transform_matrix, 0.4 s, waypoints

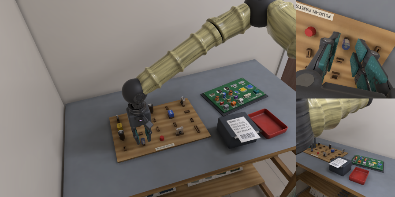R 694 38 66, 0 0 -100, 36 93 0, 32. Base. Camera 170 311 766, 65 -40 -65, -59 -80 -9
matrix: -0.932 0.362 -0.001 0.694 0.362 0.932 -0.002 0.038 0.000 -0.002 -1.000 0.066; gripper: 0.032
base: 0.000 0.000 0.000

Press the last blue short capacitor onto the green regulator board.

matrix: -0.929 0.370 -0.001 0.694 0.370 0.929 -0.002 0.039 0.000 -0.002 -1.000 0.048; gripper: 0.000
